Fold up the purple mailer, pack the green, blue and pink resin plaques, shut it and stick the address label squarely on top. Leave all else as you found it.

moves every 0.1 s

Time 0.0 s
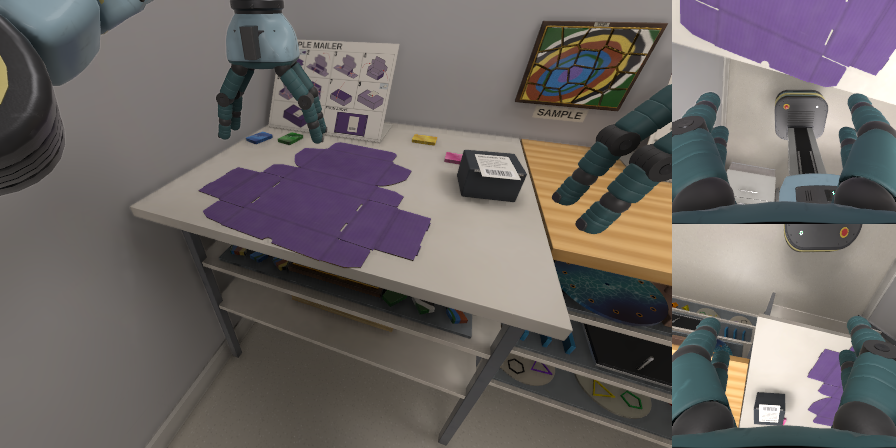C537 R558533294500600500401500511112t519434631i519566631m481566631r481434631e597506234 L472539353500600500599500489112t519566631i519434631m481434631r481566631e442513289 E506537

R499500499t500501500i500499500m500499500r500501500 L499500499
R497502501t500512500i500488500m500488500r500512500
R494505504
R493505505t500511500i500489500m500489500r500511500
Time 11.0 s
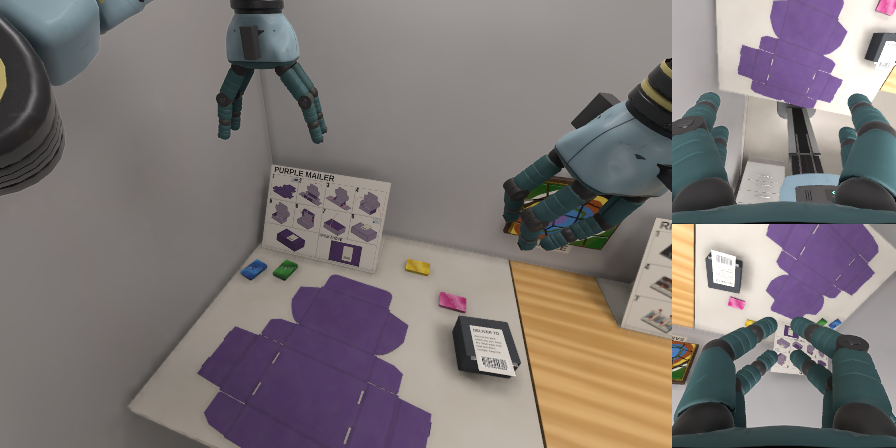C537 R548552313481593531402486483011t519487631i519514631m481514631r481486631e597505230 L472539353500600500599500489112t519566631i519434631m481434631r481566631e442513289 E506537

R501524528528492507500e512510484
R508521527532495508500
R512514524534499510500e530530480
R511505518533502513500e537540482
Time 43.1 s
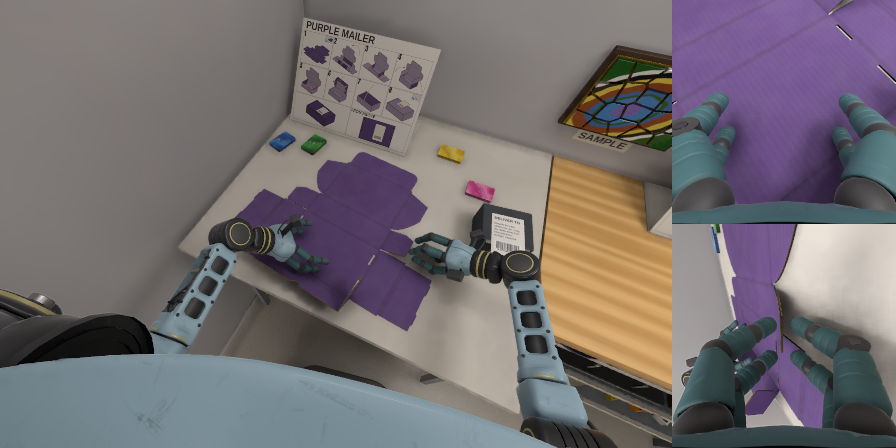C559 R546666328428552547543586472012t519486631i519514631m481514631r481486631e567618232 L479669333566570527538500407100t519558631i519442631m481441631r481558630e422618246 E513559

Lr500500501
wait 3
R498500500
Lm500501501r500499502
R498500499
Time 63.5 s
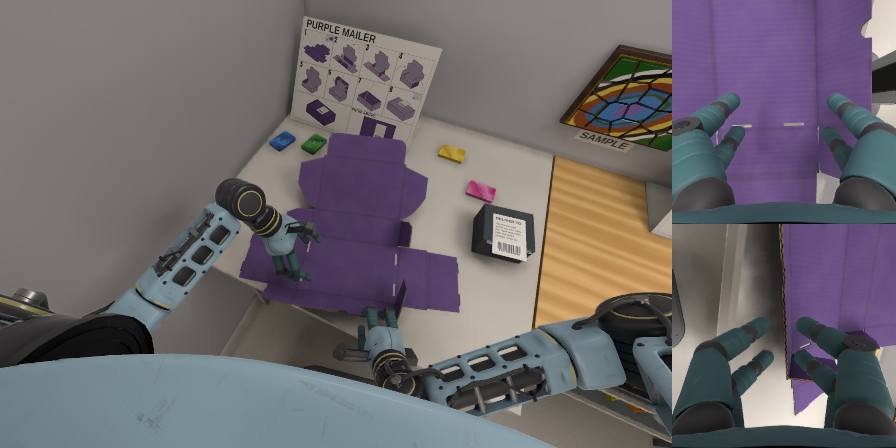C559 R513658282490576565516437576028t519477631i519522631m481521631r481478631e589593263 L477655319544590490480499402076t519546631i519454631m481453631r481547631e412613261 E513559

R484480530485496512500 L486490528501500511500t500489500i500512500m500511500r500489500
R486486541483496514500 L486492529501500511500t500489500i500512500m500511500r500489500
R492492545483496515500e517468509 L487494529501501511500t500495500i500505500m500511500r500490500
R498498546483496516500m500502500e515468508 L488496529501501511500t500495500i500505500m500505500r500495500
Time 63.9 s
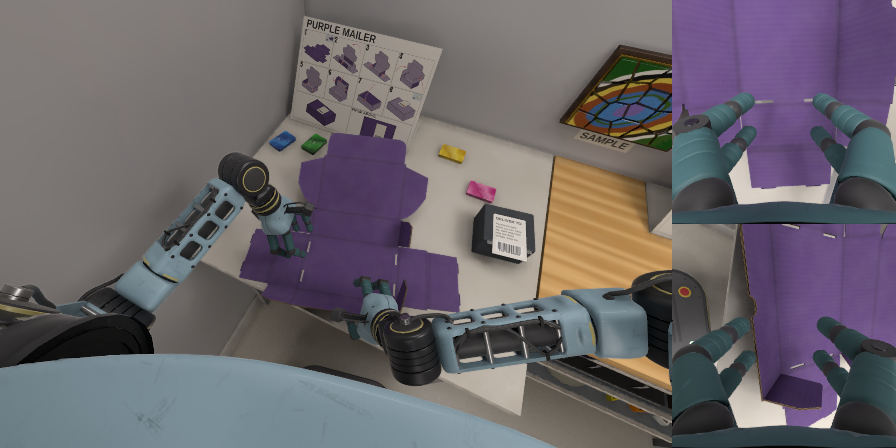C559 R508653293477584549520455587061t519461631i519538631m481538631r481462631e594584267 L472652329532594491480497402051t519533631i519466631m481465631r481534631e414611270 E513559

R503503547483496516500 L490498530502501512500i500504500m500505500r500496500
R506507546483496516500 L491500530502500512500t500494499i500510499m500508499r500492499
R506512545483496516500 L492502531502500511500t500499500i500502500m500502500r500498500
R504519542482496516500 L492503531501500511500
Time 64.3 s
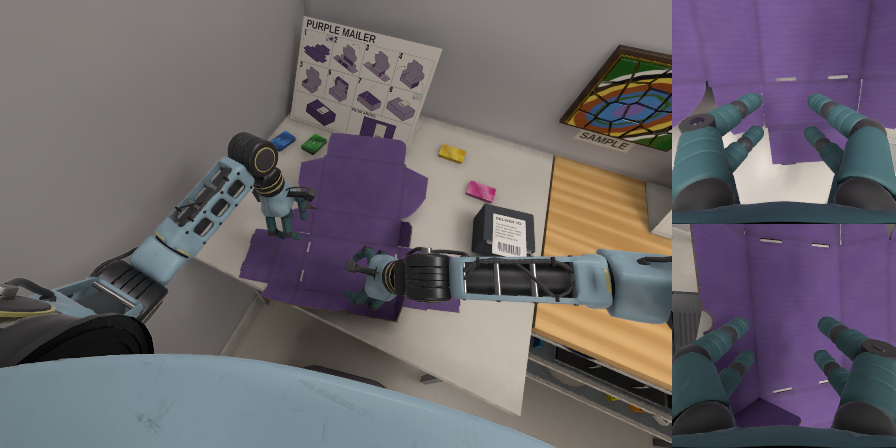C559 R509656308460587530521477595062t519461631i519539631m481539631r481461631e596575270 L469653339519598492480496402040t519529631i519472631m481472631r481528631e417608280 E513559

R500526537483496515500 L492504531501500511500m500498500r500502500
R497531533485497514500 L492504532502500511500
R496535522490499511500 L493505531502500511500
R497535510 L493504530502501511500
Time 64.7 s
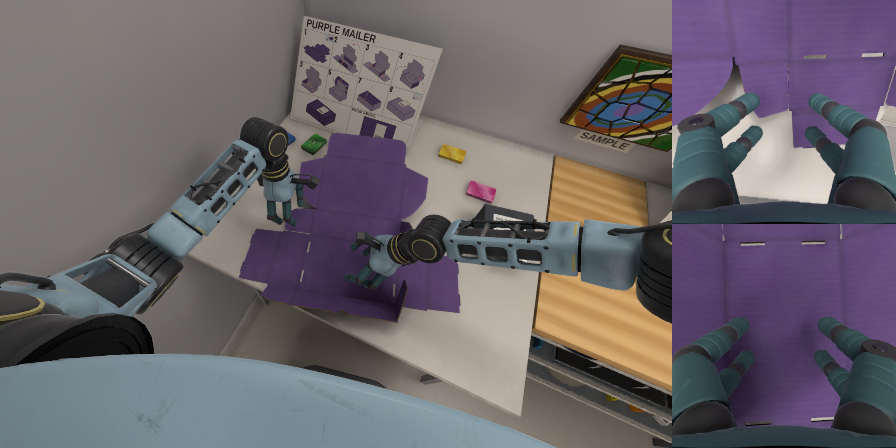C559 R508666318446583512519498598062t519461631i519539631m481539631r481461631e589575275 L466654350507599493480494402044t519530631i519470631m481470631r481530631e423605288 E513559

R499526500 L493504530502501511500
L493503528502501511500
R501514495 L495503522501500508500
Rm500500501r500500502
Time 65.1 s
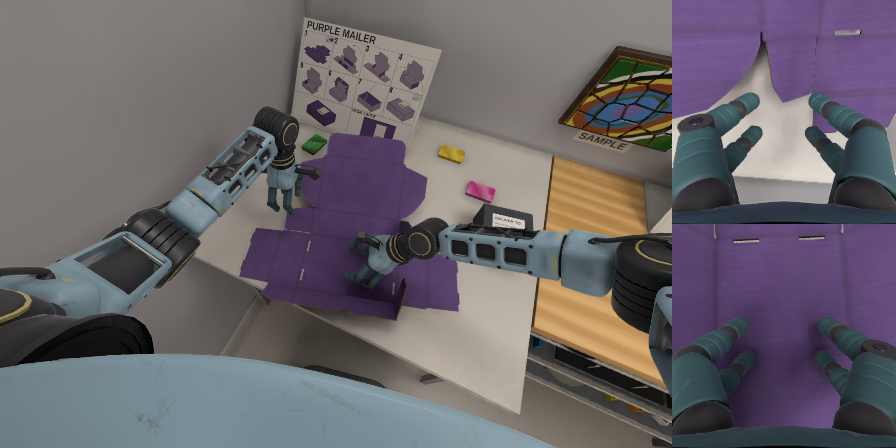C559 R508669321443582512520499598062t519461631i519539631m481540630r481462630e587580276 L463656361495600494480493402044t519530631i519470631m481470631r481530631e429600298 E513559

R501501502500500500500 L501501501500500500500
Rm500500502
hold
hold
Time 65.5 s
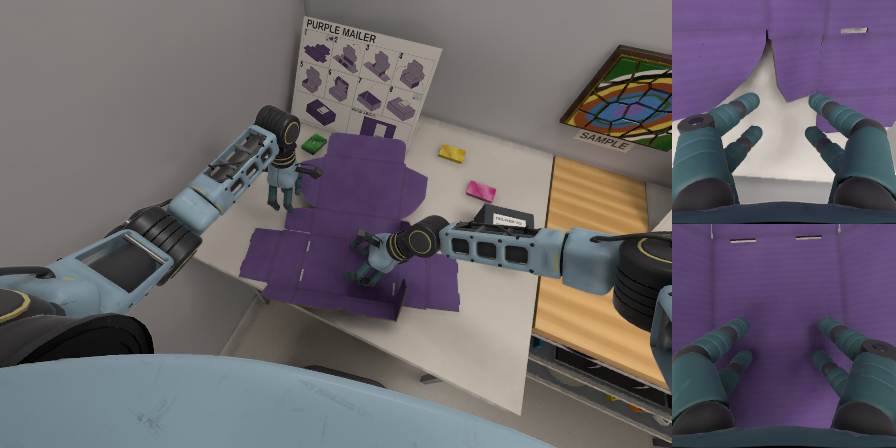C559 R508668321444582512520500598062t519461631i519539631m481536631r481458631e587579275 L463656360495600494480493402044t519530631i519470631m481470631r481530631e429600296 E513559

hold
Rm500504501r500504501
R499501497r500504501
R500500497m500504500r500504501
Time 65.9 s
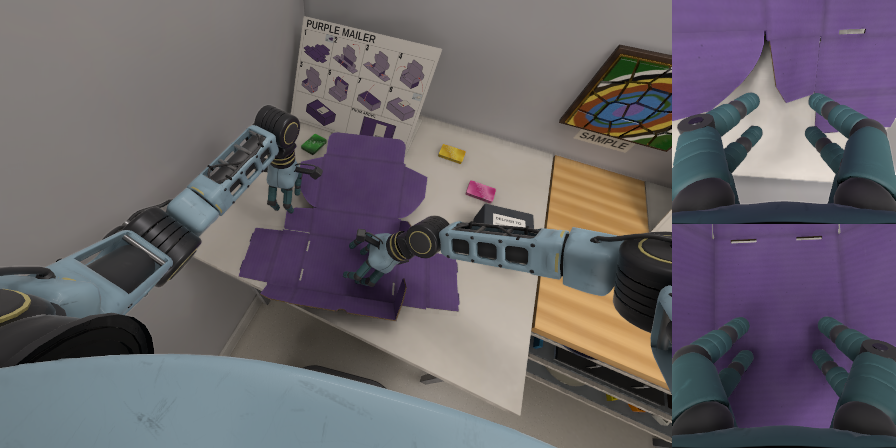C559 R508668321443582512520499598062t519461631i519539631m481538632r481460632e587579275 L463656360495600494480493402044t519530631i519470631m481470631r481530631e429600296 E513559

R500499497m500504500r500504500
Rr500504500
Rm500500499
L499500499
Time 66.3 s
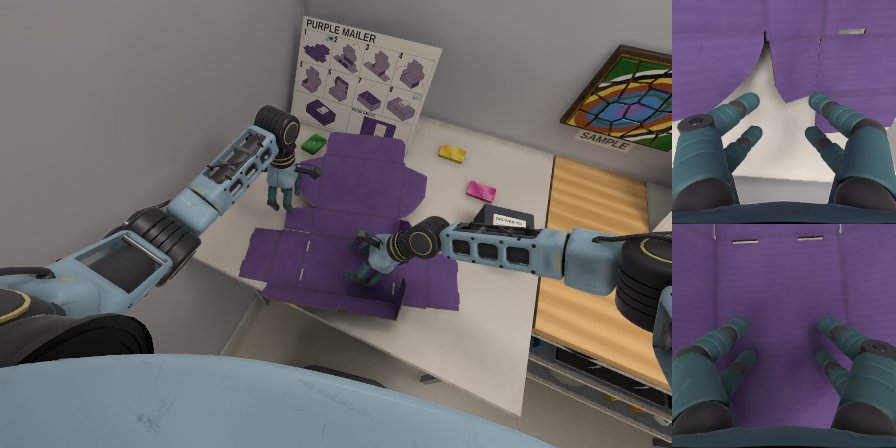C559 R508668320443582512520500598062t519461631i519539631m481540632r481463632e587579274 L463656360495600494480493402044t519530631i519470631m481470631r481530631e429600296 E513559

R500502497m500498499r500501499 L494516499499498501500
R500505498r500499499 L486535499498496502500
R500507498r500498499 L485541489498496502500
R500509498r500497500 L488532476499497501500
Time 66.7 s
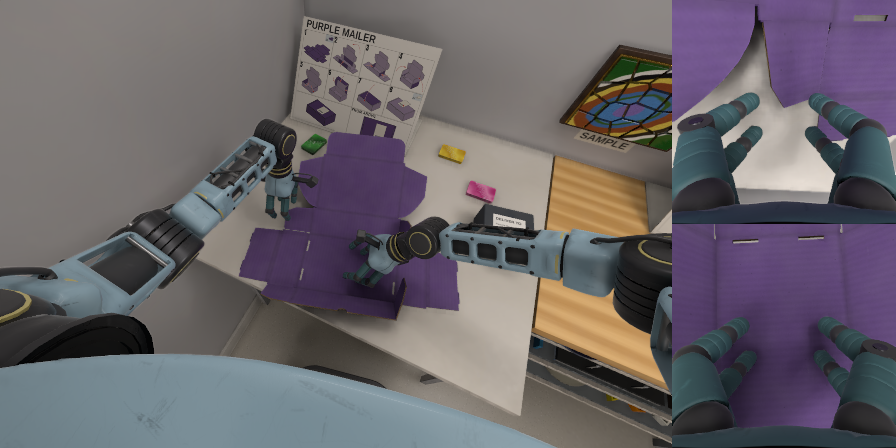C559 R508669321443581512520500598062t519461631i519539631m481538631r481463630e587579275 L459666358493599491484490402044t519530631i519470631m481470631r481530631e430600295 E513559

R500509498 L495504465499498497500
R500509497r500497501 L501477460499499493500
Rm500501501 L515463462498499487500
L530465465497499482500i500504500
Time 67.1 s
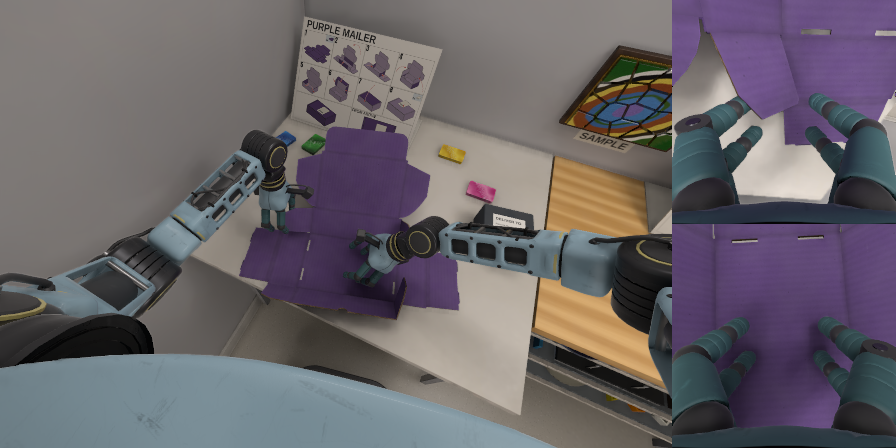C559 R508669321444582512520500598062t519461631i519539631m481538630r481463630e587580275 L461660347503600491485492402046t519530631i519467631m481470631r481530631e421606287 E513559

L547479474496499484500
Rr500496502 L557493484i500503500
L558510497i500503499
Rr500495502 L553522506
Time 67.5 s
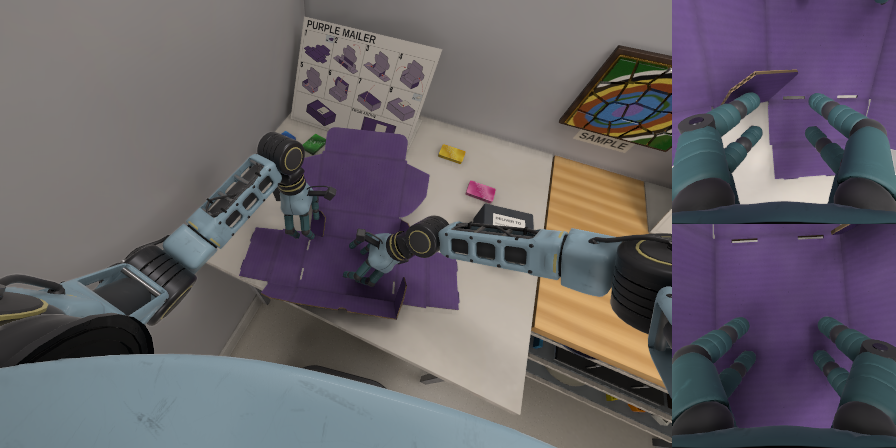C559 R508669322444582512520500598062t519461631i519539631m481538631r481463631e587580276 L479659342514598488485490402043t519530631i519471631m481470631r481530631e426608285 E513559

Rm500502501 L537522509
L519514506
L494495499i500499500
Rm500503501r500495501 L473478493
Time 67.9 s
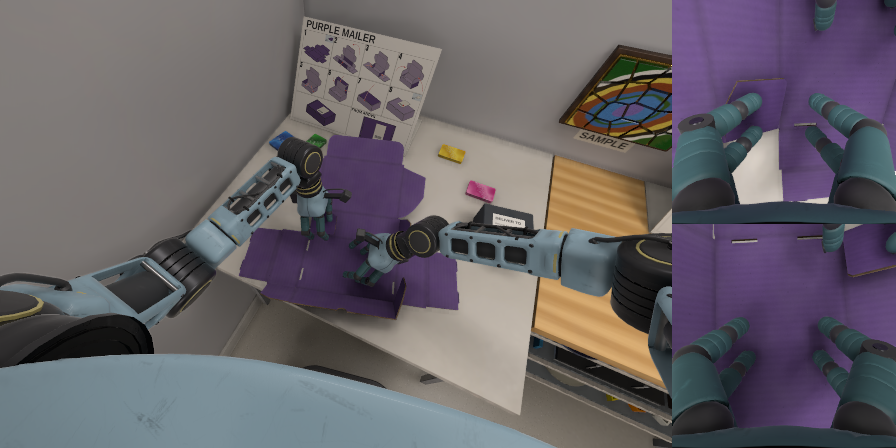C559 R507669321443582512520500598062t519461631i519539631m481538631r481462631e586579275 L484662343514598488484490402042t519530631i519472630m481470631r481530631e433608288 E513559

L460469499i500498501
L457470510
Rm500504501r500494501 L464474499501500502500
L473478475502500504500i500499500
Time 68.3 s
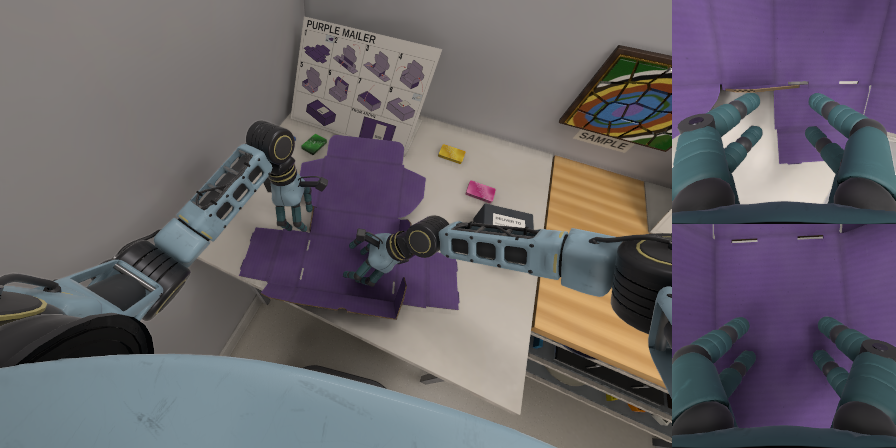C559 R508669321444582512520500598062t519461631i519539631m481538631r481462631e587580275 L471652343514598489484491402044t519530631i519470631m481470631r481530631e424607286 E513559

Rr500493501 L479483449503500506500e463506466
L479487437504500507500e455501464
Rm500505501 L477494434504501507500e451495463
L475500434503501507500e453491460
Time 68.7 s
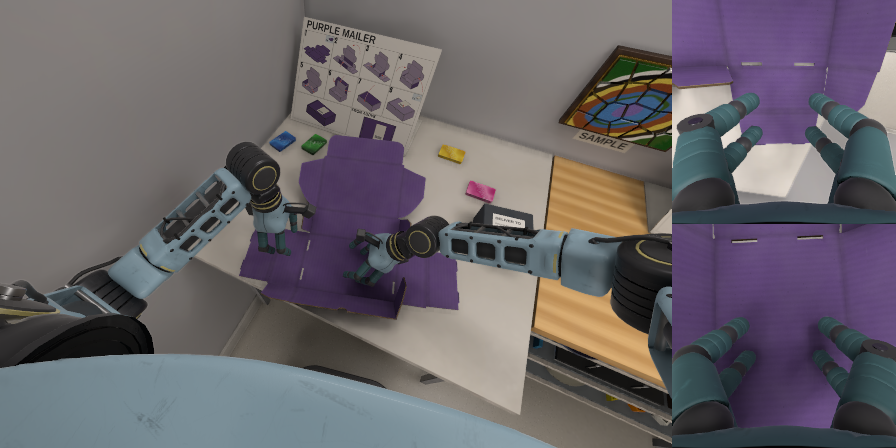C559 R508669322444582512520499598062t519461631i519539631m481538631r481462631e587580276 L464648324506600495485496401044t519530631i519470631m481470631r481530631e410608275 E513559

L473509436503501507500e456489457
Rm500505501 L471517440503500507500
Rr500492501 L470529448503500507500
Rm500506500 L470539458503500507500
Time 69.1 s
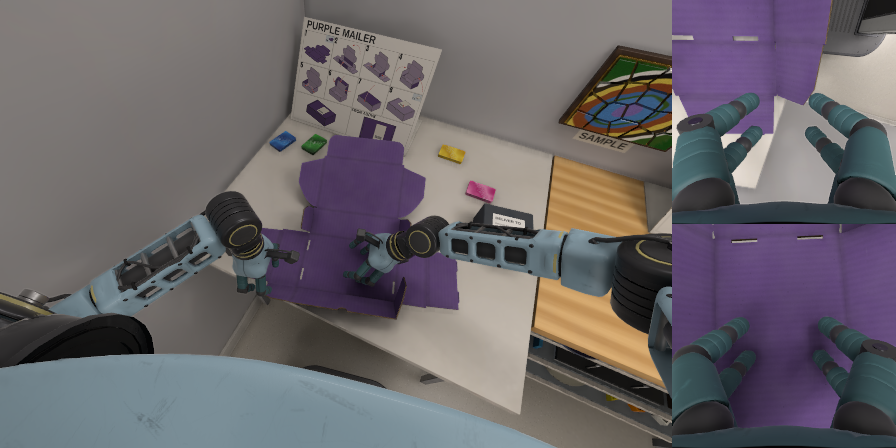C559 R508669322444582512520499598062t519461631i519539631m481538632r481462631e587580276 L454655305498600499485499401044t519530631i519470631m481470631r481530631e396604261 E513559

R500510497 L480542481
Rr500491501 L492536506
Rm500506500 L506513529500501498500
L515488543499500493500
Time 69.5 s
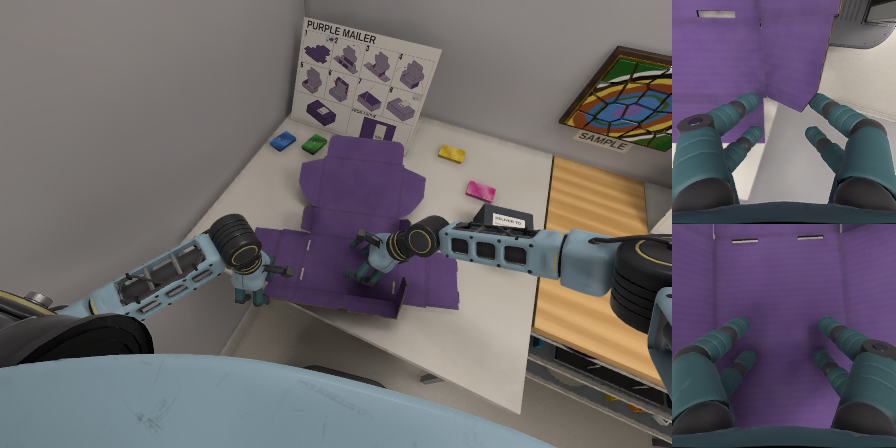C559 R508669322444582512520500598062t519461631i519539631m481538631r481463631e587580276 L451665307496600500484500401044t519530631i519470631m481470631r481530631e395603257 E513559

Rr500490501 L528473541498500487500
Rm500507500 L541473532497500482500
L553484513498500484500
Rr500490501 L559495496499500490500
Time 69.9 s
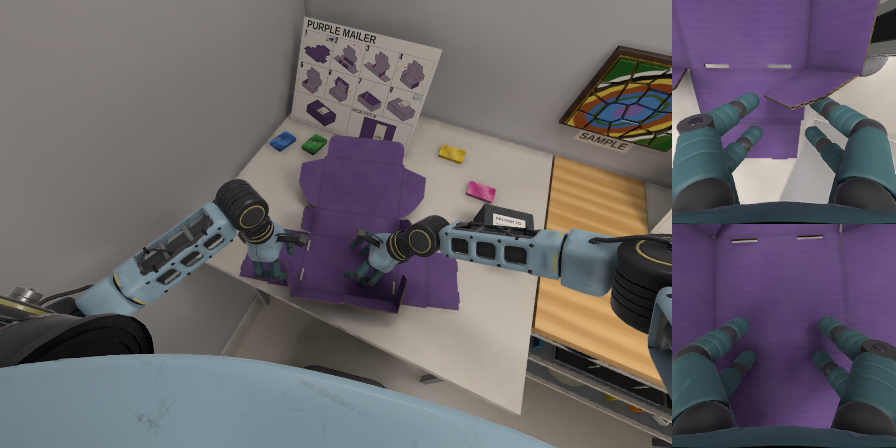C559 R508669322444582512520500598062t519461631i519539631m481537631r481462631e587580275 L465657316514599497484499401044t518530631i519470631m481470631r481530631e402607264 E513559

L555508480t500499499
Rm500508501 L546519470
L530519473
Rr500489501
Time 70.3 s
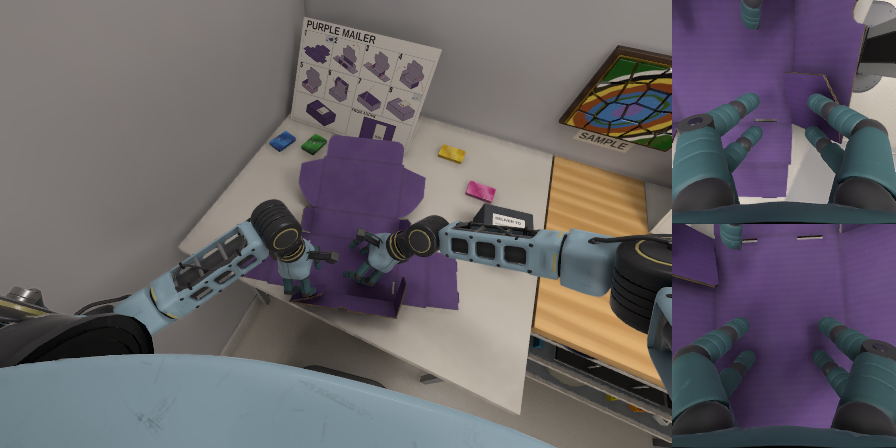C559 R508669322443582512520500598062t519461631i519539631m481538631r481462631e587580276 L479662308515599497484500401043t518529630i519470631m481470631r481530631e410612263 E513559

Rm500509500 L495496503
Rm500509500 L477481521t500501501
L464472522
L458470512t500501501
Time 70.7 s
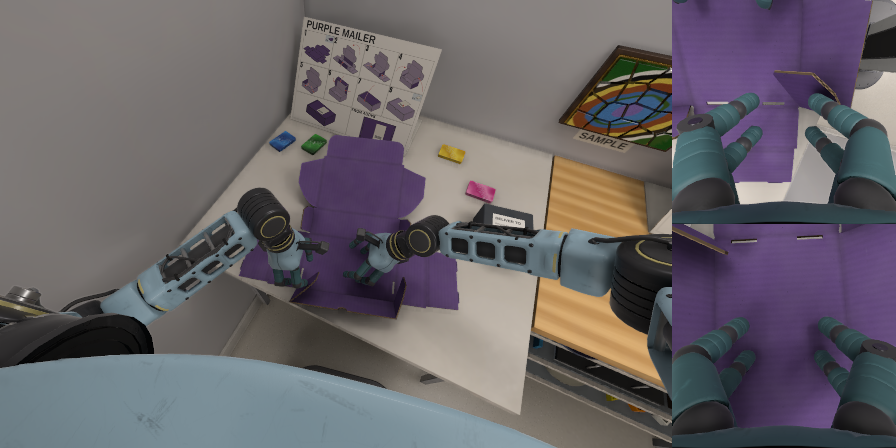C559 R508669322443582512520500598062t519461631i519539631m481539631r481462631e587580275 L472656313516599498485500401044t518530631i519470631m481470631r481530631e407610264 E513559

L467477502
L481487498
Rr500488500
hold
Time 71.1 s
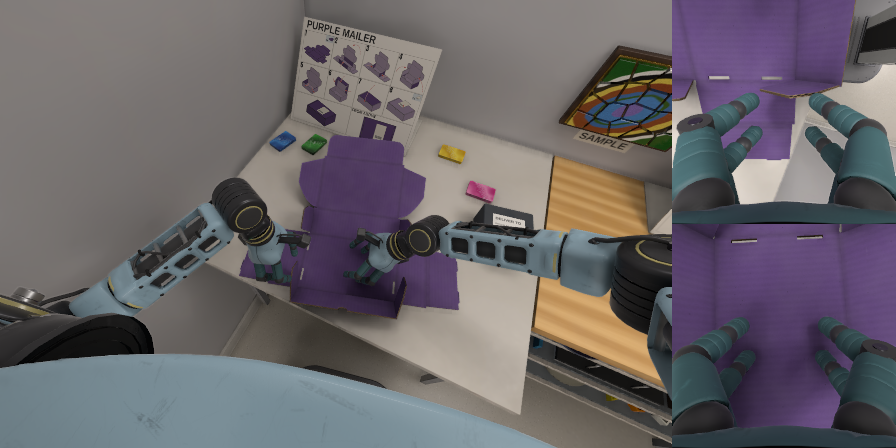C559 R508669322443582512520500598062t519461631i519539631m481540631r481462631e587580276 L466652313516599498484500401044t518530632i519470631m481470631r481530631e401607263 E513559

Rm500506500
hold
Rm500505500
hold
L499500500
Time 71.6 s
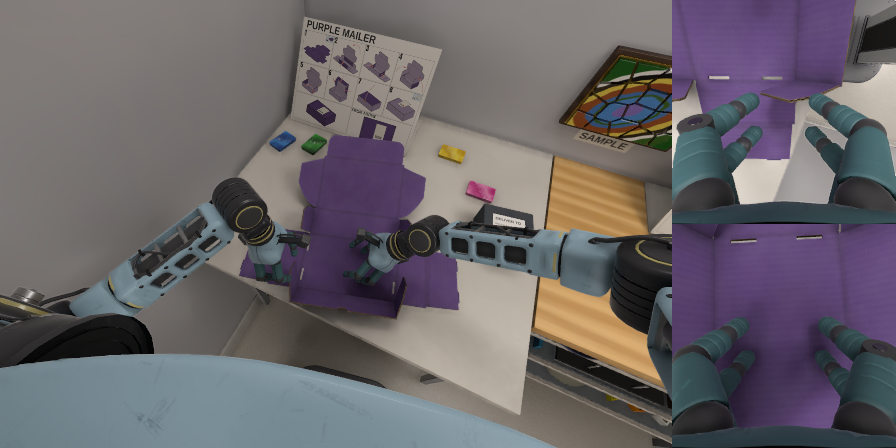C559 R508669322443582512520500598062t519461631i519539631m481540631r481461631e587580275 L466652313516599497484500401044t518530632i519470631m481470631r481530631e401607263 E513559

L498501501
Rm500505501
L499500500
Rm500504501
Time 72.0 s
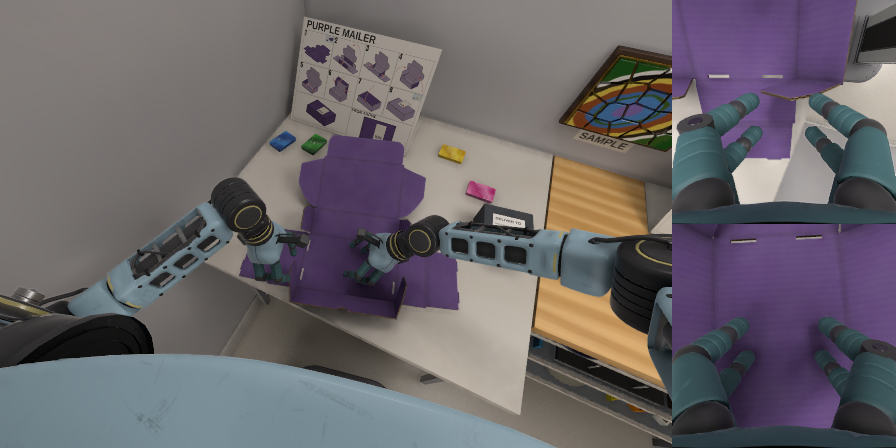C559 R508669322444582512520500598062t519461631i519539631m481540631r481461631e587580275 L465652313516599497484500401044t518530632i519470631m481470631r481530631e401607263 E513559

hold
Rr500488500
Rm500504500 L495501500502503499500t500491500i500508500m500508500r500492500
L478504499509512495500t500487500i500512500m500512500r500488500
Rm500504500 L462507500516522491500i500512500m500512500r500488500
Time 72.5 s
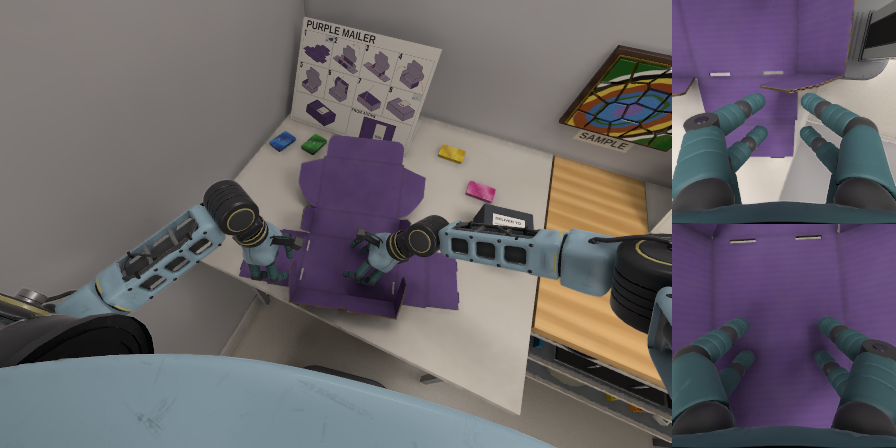C559 R508669322443582512520500598062t519461631i519539631m481539631r481461631e587580275 L461653313518598501478505403027t518521632i519477631m481477631r481523631e398605261 E513559

L451511505522529488500t500494498i500509498m500509498r500491498
L451514513524532487500t500498500i500501500m500502500r500499500
Rr500489501 L456517523525533487500t500494498i500508498m500508498r500492498
Rm500503501 L462520531525533487500t500487495i500517493m500517493r500483493e481471492
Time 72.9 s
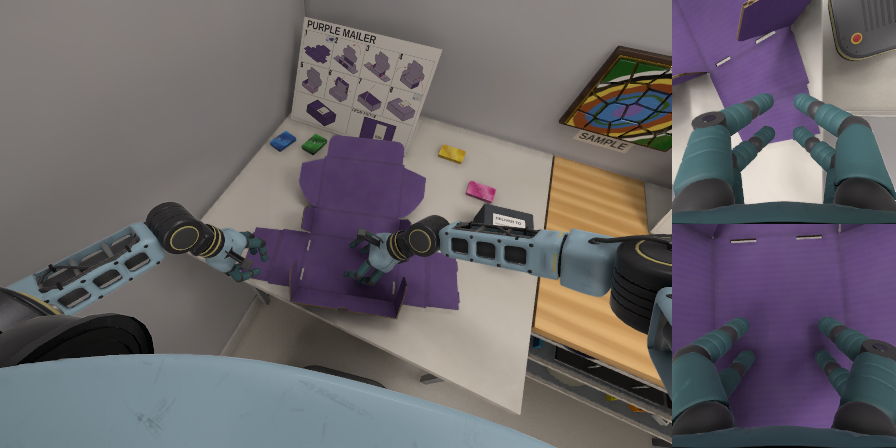C559 R508669322444582512520500598062t519461631i519539631m481540631r481461631e587580276 L447657318537592516448535422013t518514630i519485630m481485630r481515630e382589252 E513559

L465522536526532487500t500501501i500500501m500500501r500500501e492487499
L466524539526531488500t500505502m500495502r500505502e503505503
L466525540526531488500
Rm500502500 L470522537524528489500
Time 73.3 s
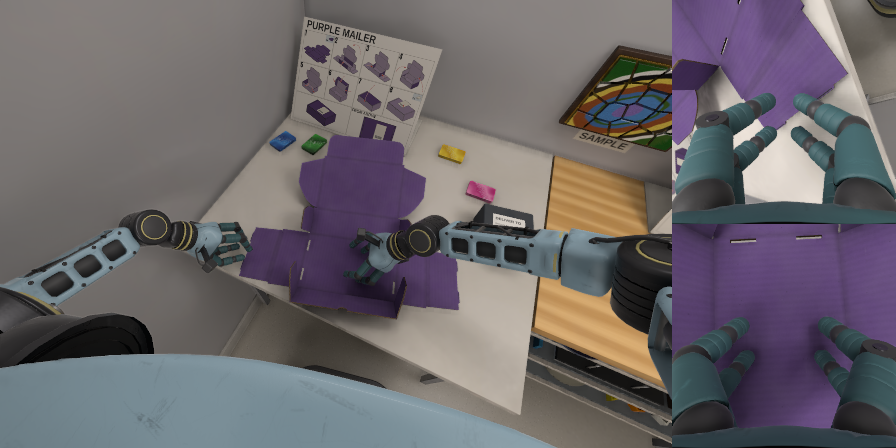C559 R508669322444582512520500598062t519461631i519539631m481540631r481461631e587580275 L435665331557579524433561458016t518516631i519484631m481484631r481516631e381588252 E513559

L482515524516520492500
L493507512509510496500
hold
hold
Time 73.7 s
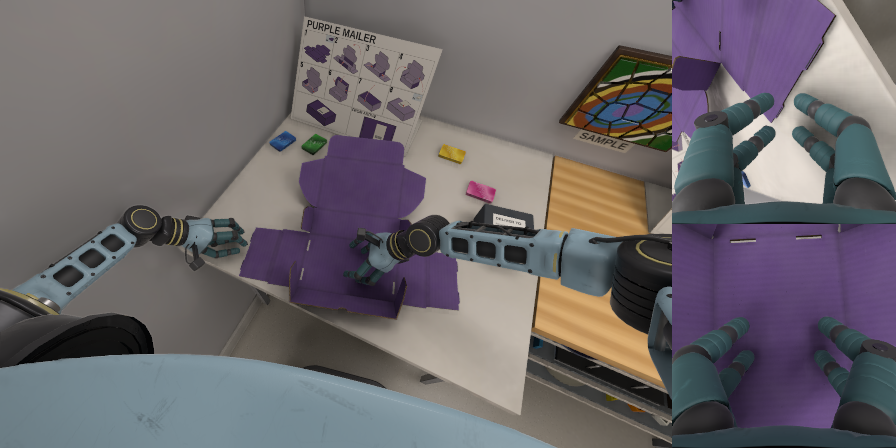C559 R508669322444582512520500598062t519461631i519539631m481539631r481461631e587580275 L432668335564573524432568473017t518517631i519483631m481484631r481517631e386594254 E513559

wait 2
Rr500489500
hold
Rm500501501 L502499499
hold
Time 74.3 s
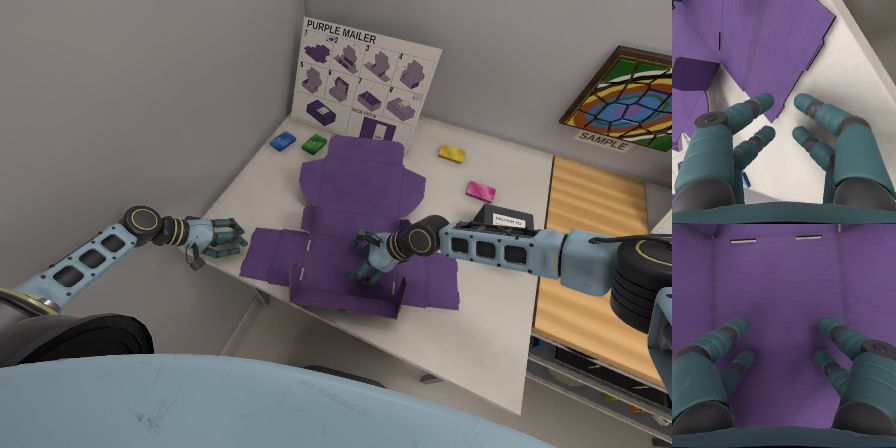C559 R508669322444582512520500598062t519461631i519539631m481539631r481461631e587580275 L432668335564573525432568474017t518517631i519483631m481484631r481517631e386594254 E513559

hold
hold
L504505499
L507510498
L511511497
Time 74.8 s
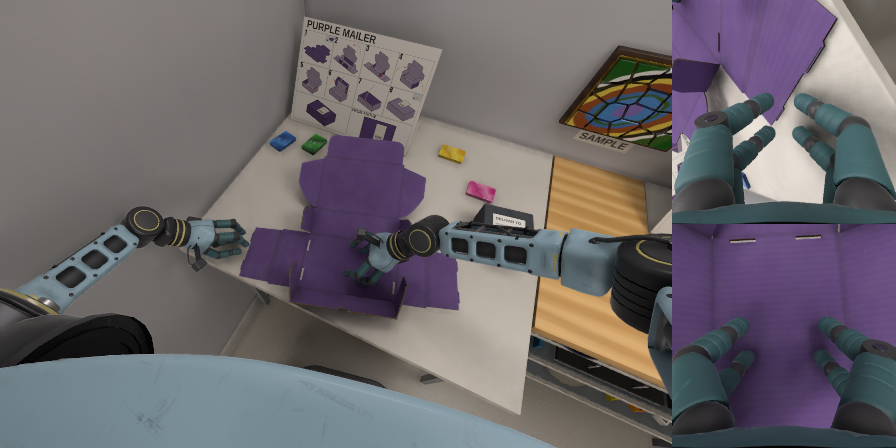C559 R508669322444582512520500598062t519461631i519539631m481539631r481461631e587580275 L433669335564573524432568473017t518517631i519483631m481484631r481517631e386595254 E513559

Rm500501500 L512507497
Rr500490500 L509503498
L506502499t500503501
Lr500503501
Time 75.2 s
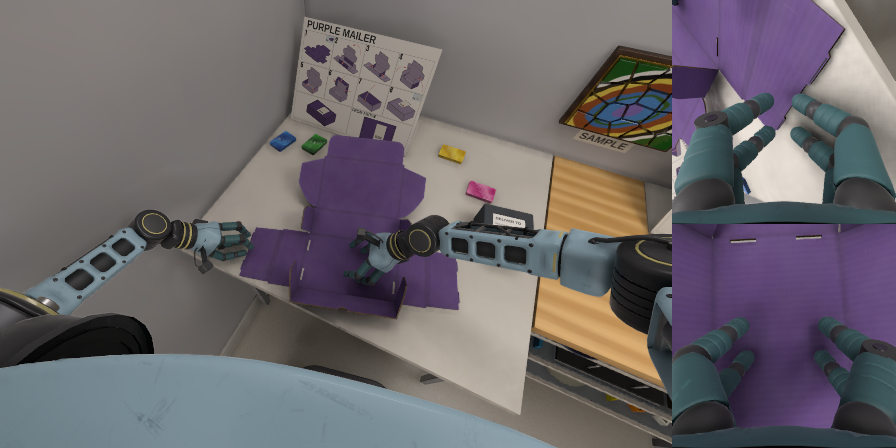C559 R508669322444582512520500598062t519461631i519539631m481540631r481461631e587580276 L436670335563573525432568474015t518515630i519483631m481484631r481515630e387596254 E513559

Rr500490501 Lr500504501
Lt501504501
Rm500500501 Lr500504502
L502501499500497497500t501504501r500505502
L500499499500491493500t501505502
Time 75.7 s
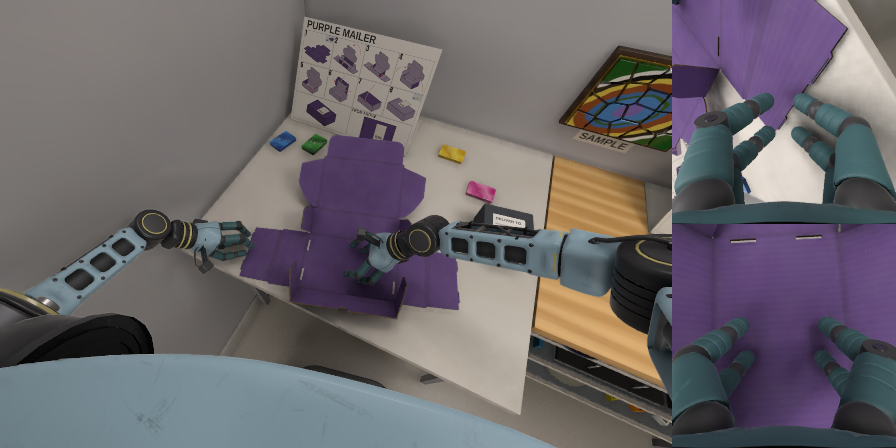C559 R508669322444582512520500598062t519461631i519539631m481539631r481461631e587580276 L436670335564572525433569473017t519516630i519483631m481484631r481516631e387596254 E513559

L497497498499486489500
Rm500500501 L496495498499483487500r500505501
L496491497500481483500r500504501
L497485496501479477500
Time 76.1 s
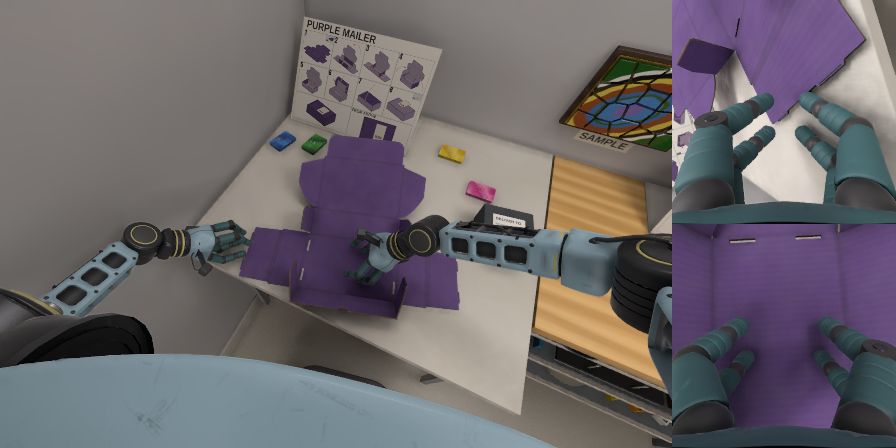C559 R508669322444582512520500598062t519461631i519539631m481539631r481461631e587580275 L434668334569562538451578461023t519522633i519483631m481483631r481520632e389598248 E513559

L498479495503480472500t500498499r500499500
Rr500491501 L502476495504484469500t500496499r500497499
L508475496505491470500t500494499
Rm500499500 L513475497505497473500t500495499
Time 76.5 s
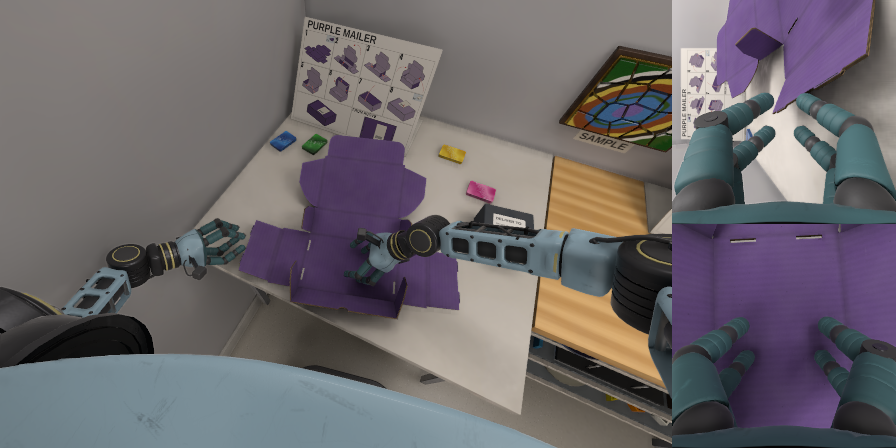C559 R509669322444582512520500598062t519461631i519539631m481540632r481461631e588580276 L435659333578536551485590459018t518518631i519483631m481483631r481518631e396603238 E513559

L516475499505503477500
L517475499504507482500e506506509
L523475499502514489500t500501500
L533477499501521497500t500501500
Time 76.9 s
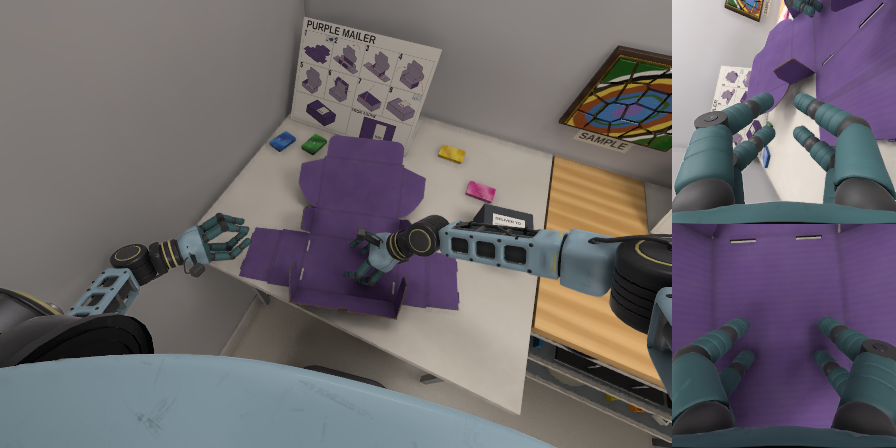C559 R508669322444582512520500598062t519461631i519539631m481539631r481461631e587580275 L441651333588519544499593463017t518517631i519483631m481483631r481518631e399606240 E513559

L543477498500524502500
Rr500491500 L549478497500523503500
L551479494500518502500
Rm500499500 L550482493
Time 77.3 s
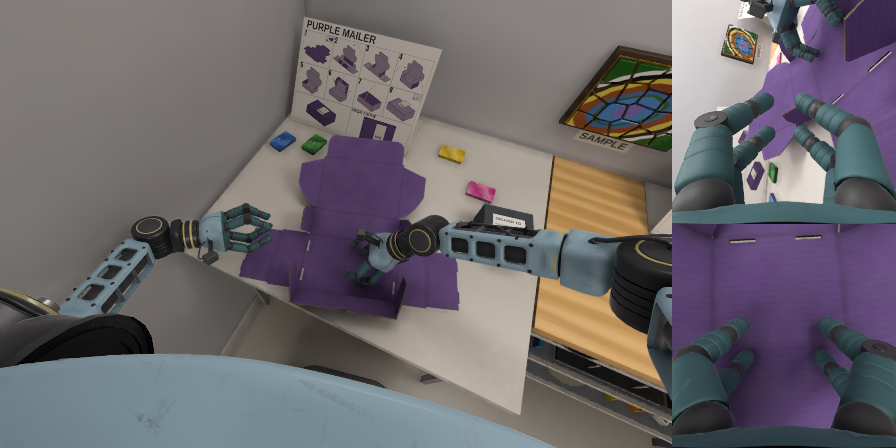C559 R508669322444582512520500598062t519461631i519539631m481539631r481460631e587580275 L457644331595521522488593465018t518517631i519483631m481483631r481517631e397605248 E513559

L553488491e505504502
Rr500492501 L558496490
L545500492
Rr500492501 L514499497500500500500
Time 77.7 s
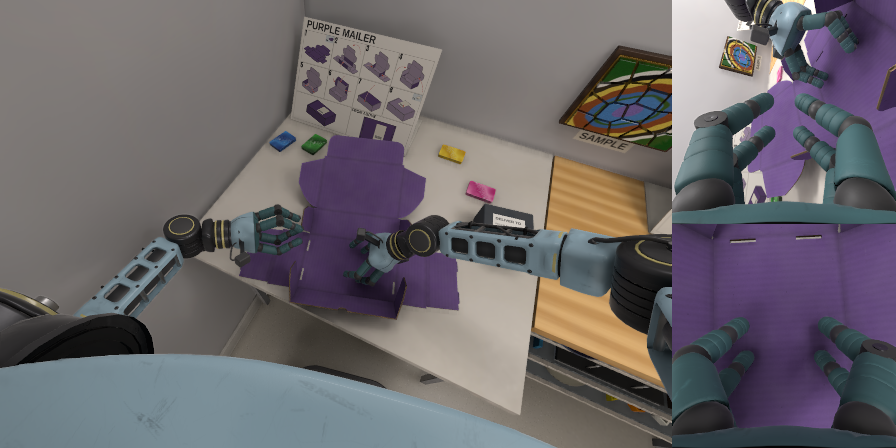C559 R508669322443582512520500598062t519461631i519539631m481539631r481461631e587580275 L473642329596521520487593465018t518517631i519483631m481483631r481517631e399607248 E513559

Rr500492501 L482496502
L463494505
Rr500493501 L452500507500498500500
Rm500498501 L442510509500494500500
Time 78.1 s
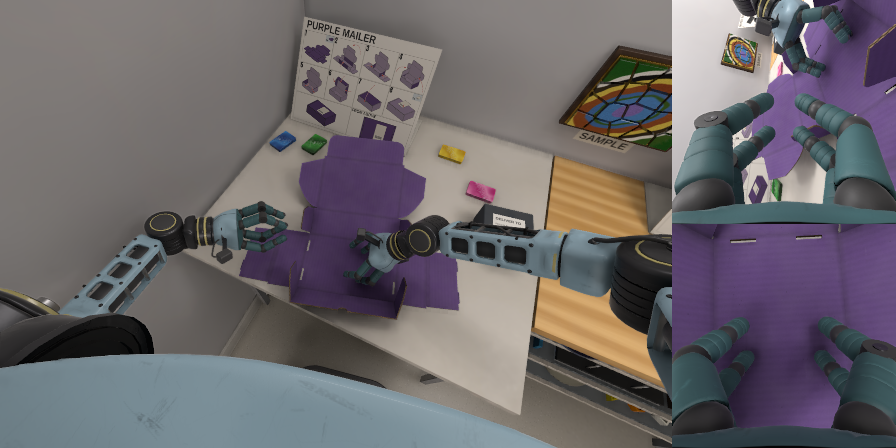C559 R508669322443582512520500598062t519461631i519539631m481539631r481461631e587580275 L462641330596521521487593465018t518517631i519483631m481483631r481517631e397605248 E513559

L435515508500486500500e493494486
L433512506500474500500e496493467
L449500498499477506500t500495500i500505500m500505500r500495500
L478485486498494517500
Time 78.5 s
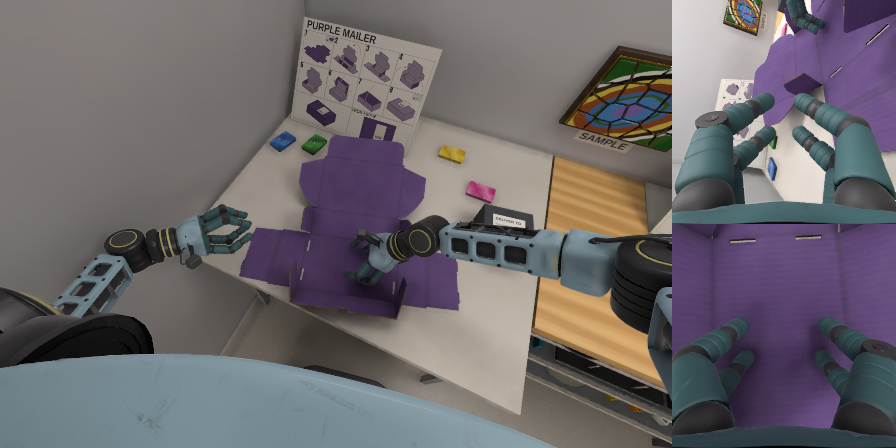C559 R508669322444582512520500598062t519461631i519539631m481539631r481461631e587580275 L442644332588524541493592462014t518515631i519485631m481485631r481516631e395603240 E513559

L508477477495513526500t500495500i500505500r500495500
L528476471493525531500t500495500i500505500m500505500r500495500
L537483468492530532500t500495500i500505500m500505500r500495500
L541491466492531533500t500495500i500505500m500505500r500495500
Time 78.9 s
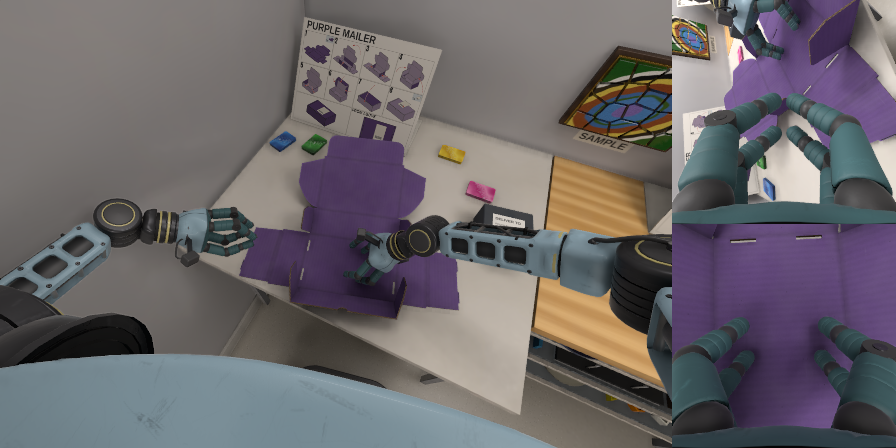C559 R508669322444582512520500598062t519461631i519539631m481539631r481461631e587580276 L450638322581556516452580463002t518509631i519491631m481491631r481510631e381587243 E513559

L541499464492532533500t500495500i500505500m500505500r500495500
Rr500493501 L536506463492531533500t500499500i500502500m500501500r500499500
Rm500497501 L530512461491530534500t500492496i500513494m500512494r500488494
L525517461492530534500t500482490i500527483m500526484r500473484
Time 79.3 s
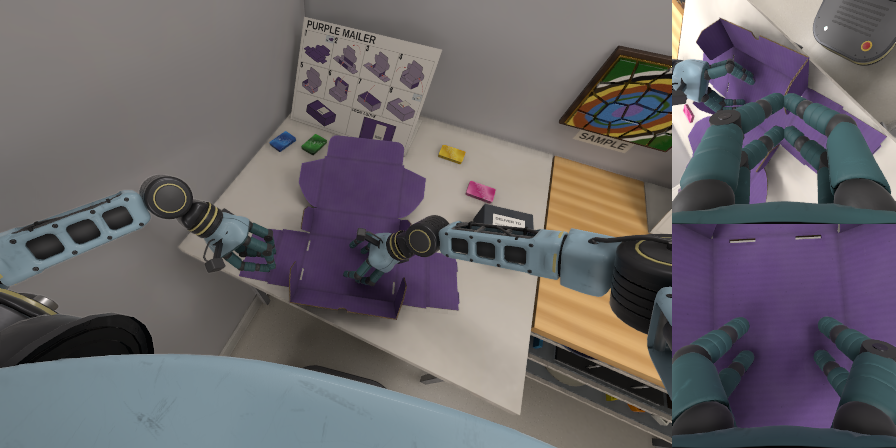C559 R508669322444582512520500598062t519461631i519539631m481539631r481460631e587580275 L461641309555582484417551480000t518506630i519494631m481494630r481506631e377577263 E513559

L524520460492530535500t500480488i500531479m500530480r500470480
Rm500498500r500494501 L524522460492531534500t500487493i500521487m500520488r500479488
L520519468494526529500t500494497i500511494m500510495r500490495
Rr500494501 L513511481496517519500t500500499i500503498m500502499r500498499
